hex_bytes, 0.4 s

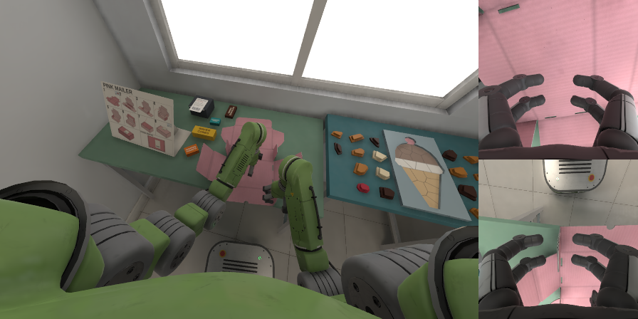R 161 675 227, 0 100 1, -99 0 11, 40, tips 18 -28 131, 18 28 130, -18 28 130, -18 -28 130. L 51 712 399, 0 100 0, 35 0 94, 40, tips 18 28 131, 18 -28 131, -18 -28 131, -18 28 131. Base. Head 6 58. Camera 1560, 0 85 53, 100 0 0

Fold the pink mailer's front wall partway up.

803805831800800800AEB80080080080080080080080080080080080080D8048458018007C7AB680082080D8007E280C8007DA81280081D810800800800800800
